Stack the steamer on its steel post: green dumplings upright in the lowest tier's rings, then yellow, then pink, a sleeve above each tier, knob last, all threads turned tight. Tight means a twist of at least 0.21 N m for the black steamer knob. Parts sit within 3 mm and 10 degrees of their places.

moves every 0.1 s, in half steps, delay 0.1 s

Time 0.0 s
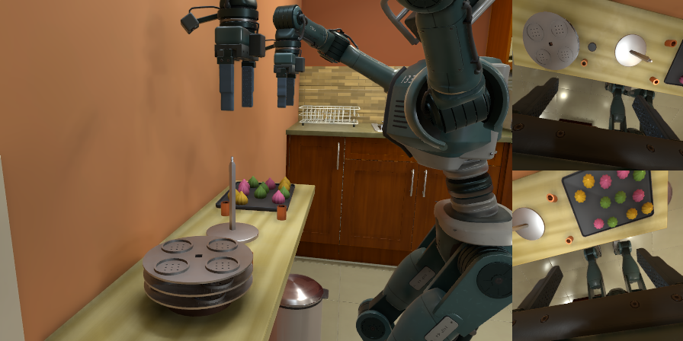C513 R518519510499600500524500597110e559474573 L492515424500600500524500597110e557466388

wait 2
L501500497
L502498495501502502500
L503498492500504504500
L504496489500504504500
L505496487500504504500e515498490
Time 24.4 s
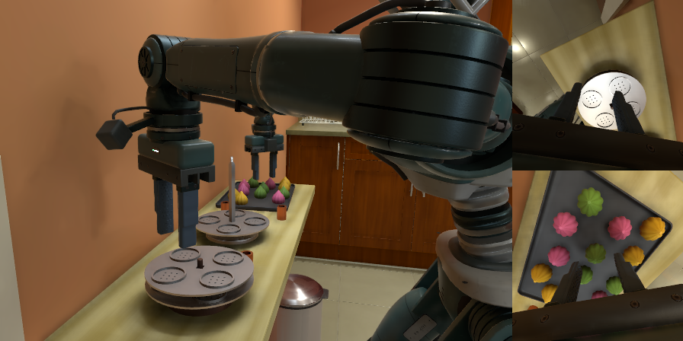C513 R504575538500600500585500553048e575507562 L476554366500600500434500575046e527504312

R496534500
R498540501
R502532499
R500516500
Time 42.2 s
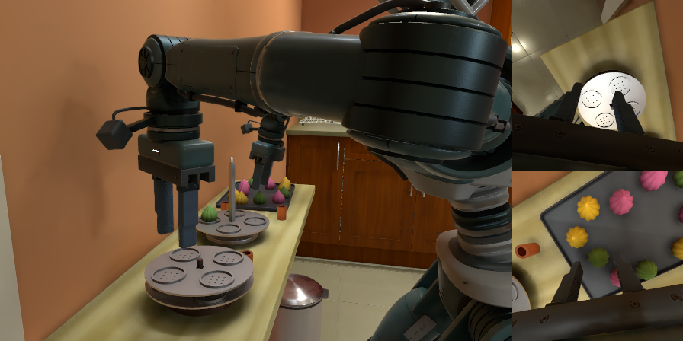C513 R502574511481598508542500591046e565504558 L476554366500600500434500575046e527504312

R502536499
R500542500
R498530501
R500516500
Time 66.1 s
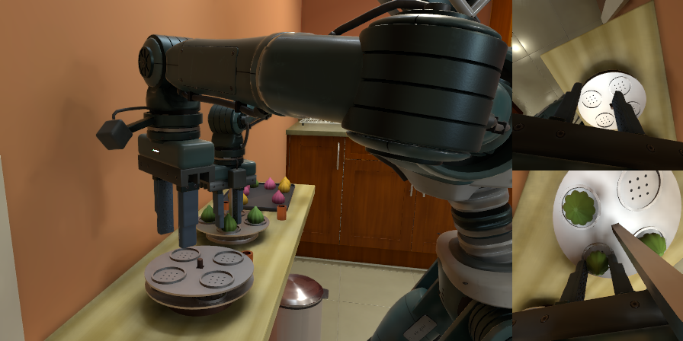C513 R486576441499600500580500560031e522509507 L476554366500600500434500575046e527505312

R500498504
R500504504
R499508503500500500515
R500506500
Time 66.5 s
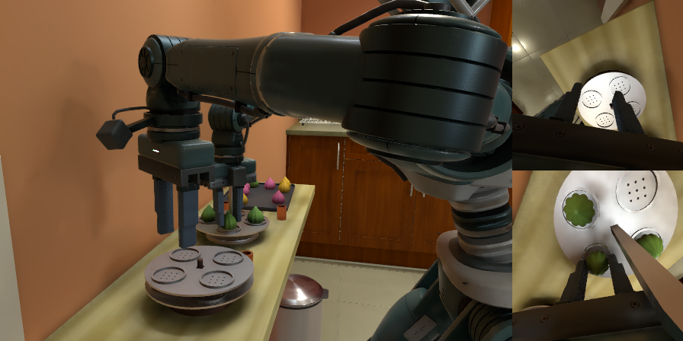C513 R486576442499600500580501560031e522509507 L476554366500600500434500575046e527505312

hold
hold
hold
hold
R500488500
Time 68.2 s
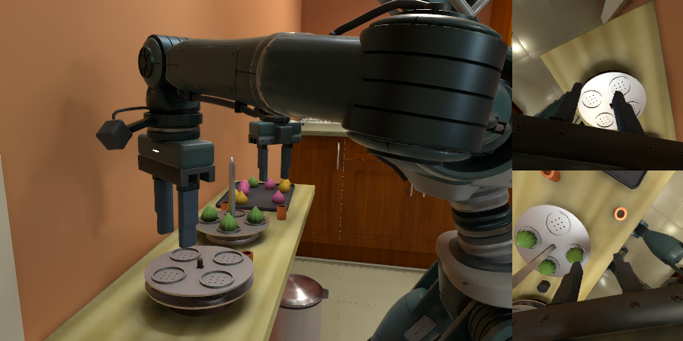C513 R510558466499600500586501550046e537499535 L476554366500600500434500575046e527505312

R497506606499510498500e570506566
R489504605502510499500
R484502604502512499500
R483502602500512500500
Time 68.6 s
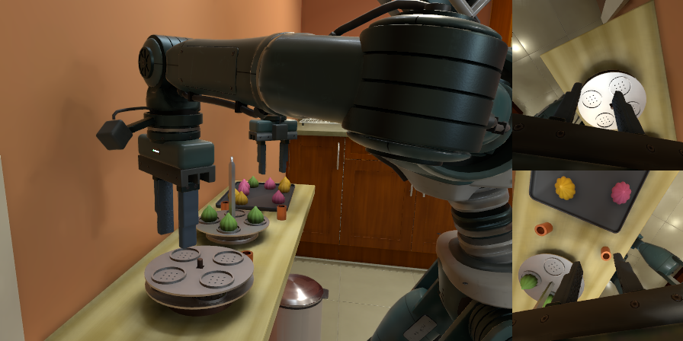C513 R509559493499600499591501542046e556501552 L476554366500600500434500575046e527505312

R480502601500510500500
R480502601502510499500
R479502602502512499500
R480502601500512500500
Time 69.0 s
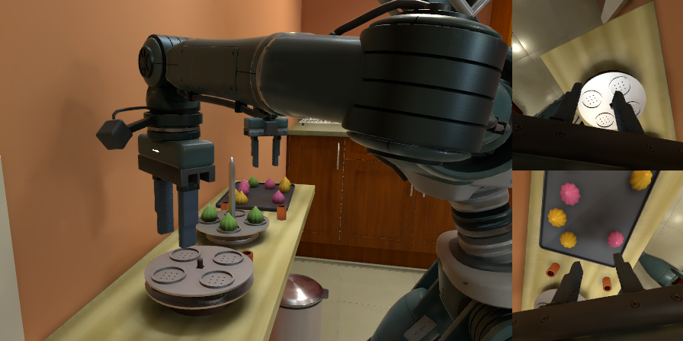C513 R504559516500600500594501534046e567504559 L476554366500600500434500575046e527505312

R480502601500510500500e530498512
R480502601500510500500
R479504602501510502500
R481518598503508501500
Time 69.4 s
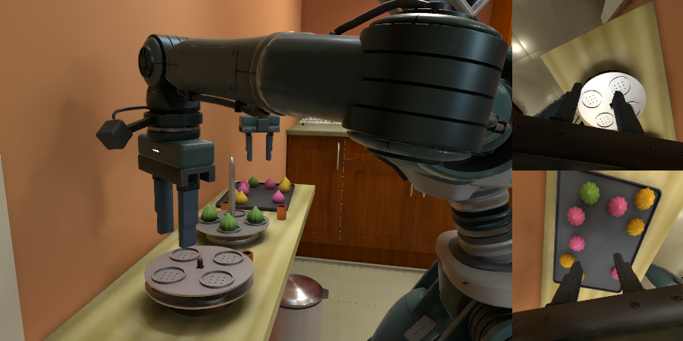C513 R499560538499600499597501526046e572505561 L476554366500600500434500575046e527505312

R482530591502506499500
R484548572500504500500
R489558550
R494550528501502502500
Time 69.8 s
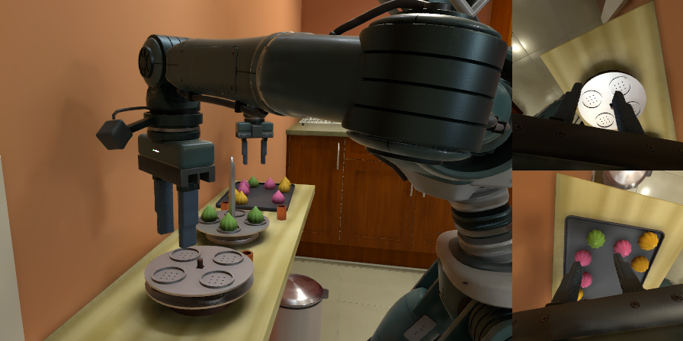C513 R496569555500600499597501523046e572509561 L476554366500600500434500575046e527505312

R497532508
R498516501
hold
hold
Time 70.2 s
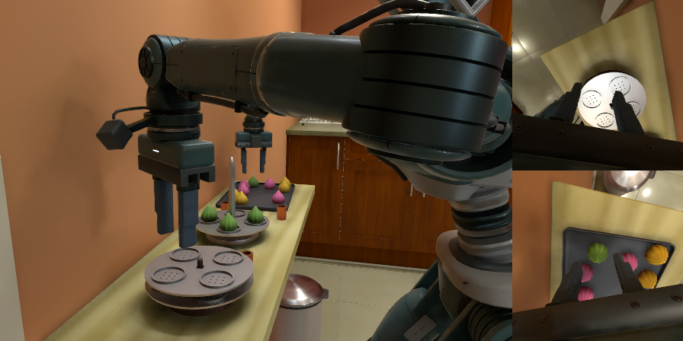C513 R496574556499600500597501522046e571510561 L476554366500600500434500575046e527505312

hold
R500510500
R500522500
R500536500
R500540500
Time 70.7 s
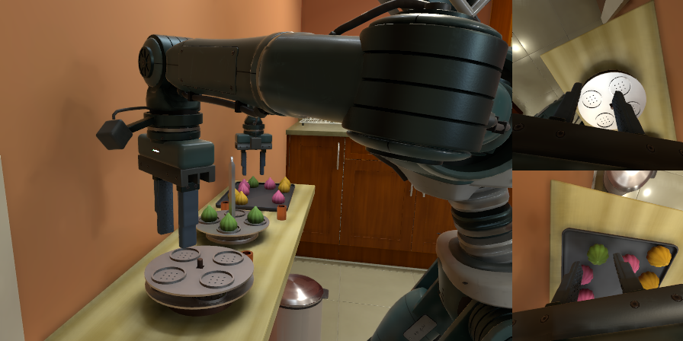C513 R496577556499600500597501522046e571512561 L476554366500600500434500575046e527504312

R500530500
R500516500
hold
hold
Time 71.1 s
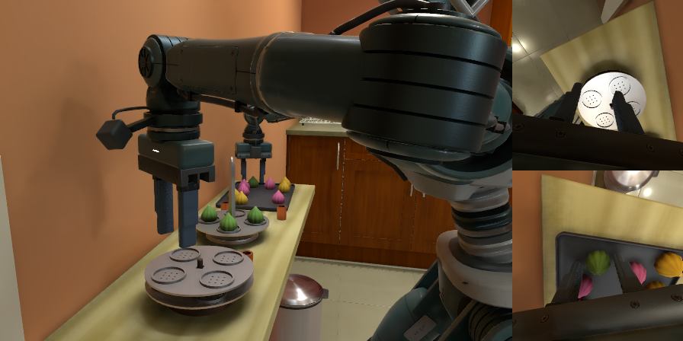C513 R496583556499600500597501522046e570513561 L476554366500600500434500575046e527504312

R500500500502500499490
hold
hold
hold
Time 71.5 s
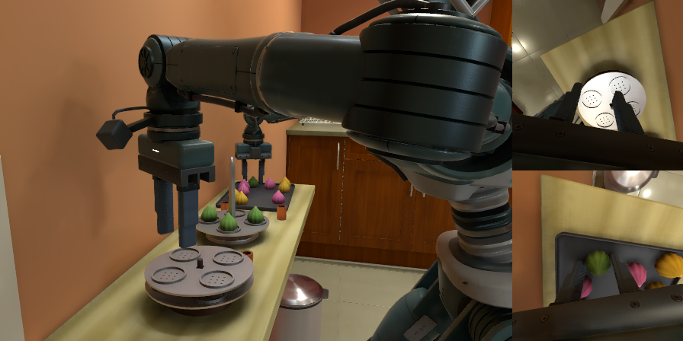C513 R496583556499600500597501522037e570513560 L476554366500600500434500575046e527504312

R500500500498500501497
hold
hold
R500500500500500500496
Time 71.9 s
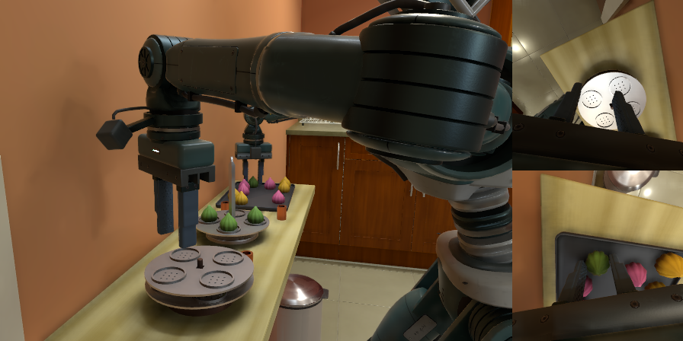C513 R496583556499600500597501522035e570513561 L476554366500600500434500575046e527504312

hold
hold
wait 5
R500488500
R502474499
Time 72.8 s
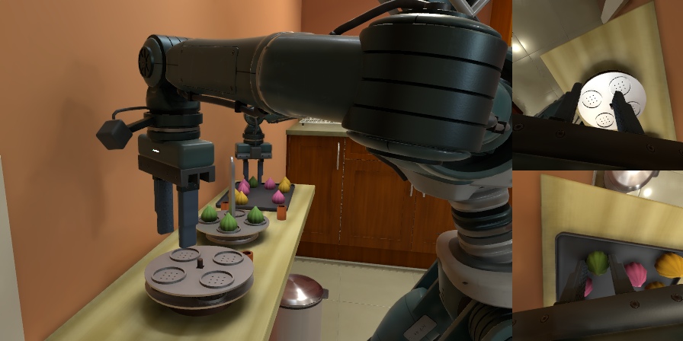C513 R496583556499600500597501522032e570513561 L476554366500600500434500575046e527504312

R499452489
R497436475500498500500e495472498
R494438447
R493448421500496500500
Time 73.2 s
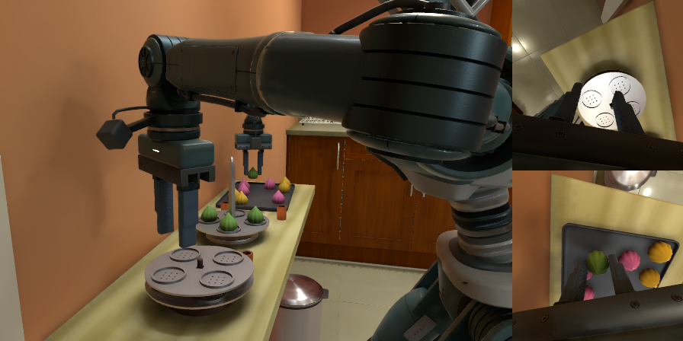C513 R496573554499600500597501523032e571510561 L476554366500600500434500575046e527504312

R491462409501492497500
R490474402499490498500
R489482401500490500500
R489484401500490500500
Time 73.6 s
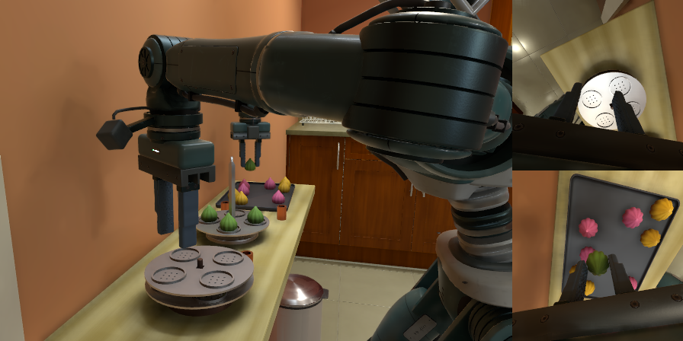C513 R494564534499600500596501528032e566506558 L476554366500600500434500575046e527504312

R489484401500490500500e456484475
R490484402500490500500e451480468
R489484401500490500500
R488482399498490501500
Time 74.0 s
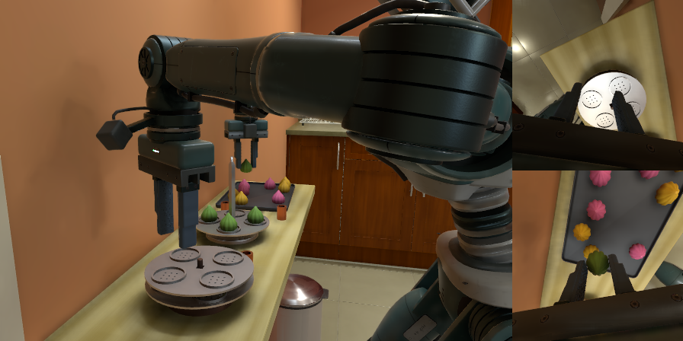C513 R491560509499600501593500536032e552502550 L476554366500600500434500575046e527504312

R491484400498490501500
R491486400500492500500
R489488401500492500500
R490492402500492500500
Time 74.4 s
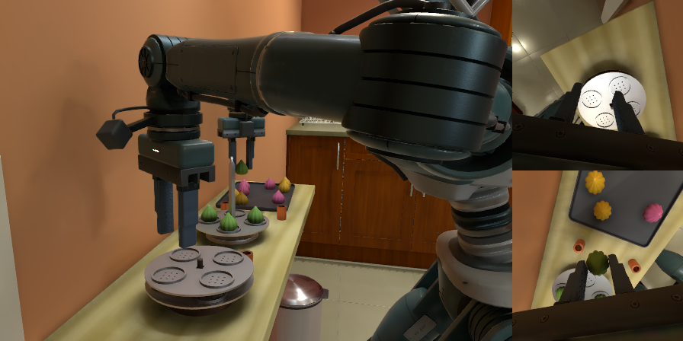C513 R489557490499600500591501542032e543501543 L476554366500600500434500575046e527504312

R492506410
R492520426497498499500
R494524456498498501500e479504470
R497522481
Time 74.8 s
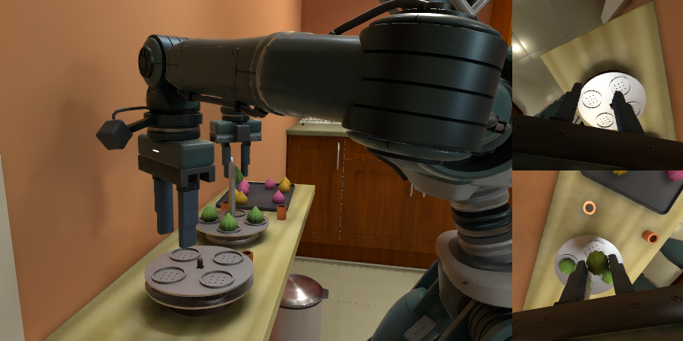C513 R487559469500600500589500545032e532501529 L476554366500600500434500575046e527504312

R500514496
hold
hold
hold
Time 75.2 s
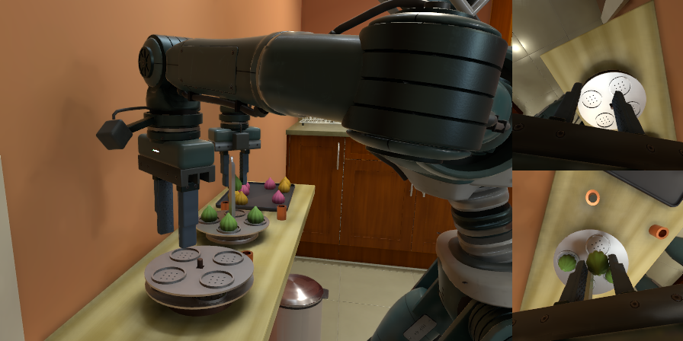C513 R487561468499600500589501546032e532502529 L476554366500600500434500575046e527504312

R501508502
R501522502
R501540502
R498552501
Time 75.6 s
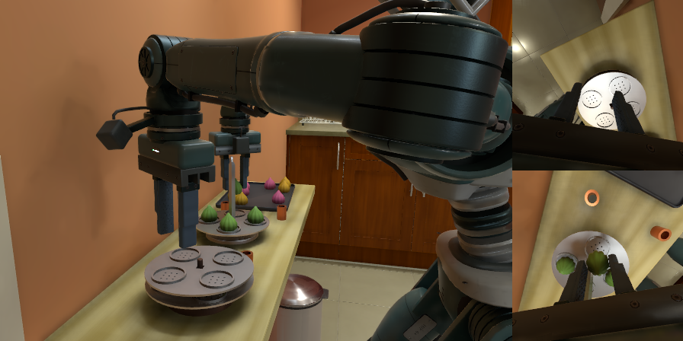C513 R487565468499600500589501546032e532503529 L476554366500600500434500575046e527504312

R498554501
R500544500
R500528500
R500514500500500500514
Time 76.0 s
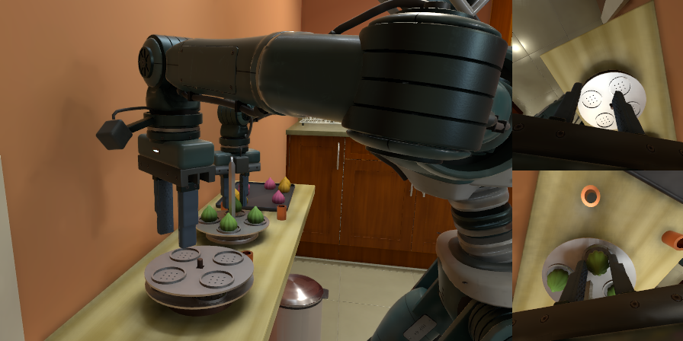C513 R487576468499600500589501546032e531509529 L476554366500600500434500575046e527504312

R500506500
hold
hold
hold
